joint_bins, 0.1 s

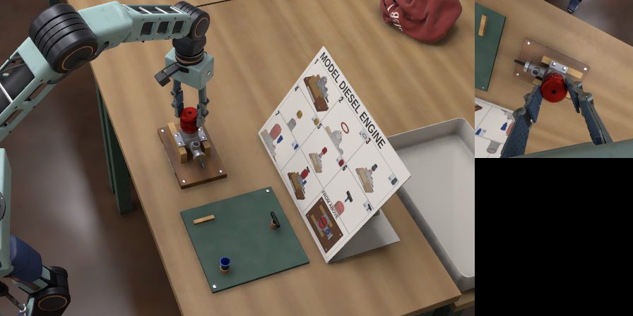R joints -3 40 33 88 156 -60 173, 524 237 143, 0 0 -100, -76 65 0, 48. Torso joints 399. Base. Camera 367 -933 1382, 15 63 -76, 98 -18 5

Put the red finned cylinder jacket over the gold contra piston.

128 128 128 128 128 128 128 67 128 128 128 128
